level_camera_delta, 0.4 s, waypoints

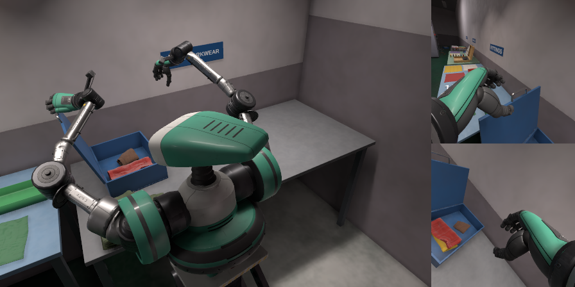R -268 467 1266, -18 97 19, -76 -25 60, 52, tips 15 13 124, 21 80 125, 4 81 125, -13 81 122, -27 83 109. L -636 474 1052, -43 60 67, 90 34 27, 60, tips 15 -9 124, 21 -84 125, 4 -84 125, -13 -85 122, -27 -87 109. Base. Camera 1003, -2 55 84, 100 4 0

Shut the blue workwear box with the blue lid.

R501500500500500500499t500501501i500500500m500500500r501499500l500500500 L450540485523472488501t500500500i501500501m500500501r500500500 B500500499
